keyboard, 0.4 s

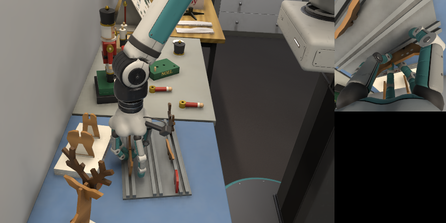R -62 601 666, -1 100 0, -99 -1 -14, 5, tips 0 -5 146, 70 -23 147, 6 11 144, -7 11 144, -70 -23 147. Base. Camera 637, 3 57 82, 100 -6 0

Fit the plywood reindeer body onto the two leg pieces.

> r12 x5
